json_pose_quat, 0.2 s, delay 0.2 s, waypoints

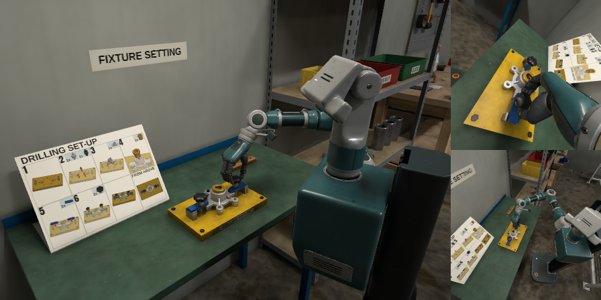R 447 -226 101, -2 2 -100, 37 93 1, 36, tips 14 21 124, 24 71 125, 6 73 125, -10 43 56, -22 42 51. Base. Camera -58 656 678, 48 -77 -42, -85 -53 0
{"arm": {"position": [0.447, -0.226, 0.101], "rotation": [0.010, -0.187, -0.982, -0.006], "gripper": 0.036, "thumb": [0.014, 0.021, 0.124], "index": [0.024, 0.071, 0.125], "middle": [0.006, 0.073, 0.125], "ring": [-0.010, 0.043, 0.056], "little": [-0.022, 0.042, 0.051]}, "base": [0.000, 0.000, 0.000]}

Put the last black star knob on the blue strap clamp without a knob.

{"arm": {"position": [0.448, -0.227, 0.100], "rotation": [0.007, -0.526, -0.850, -0.008], "gripper": 0.021, "thumb": [0.015, 0.037, 0.121], "index": [0.022, 0.063, 0.123], "middle": [0.006, 0.063, 0.122], "ring": [-0.010, 0.042, 0.056], "little": [-0.021, 0.041, 0.051]}}
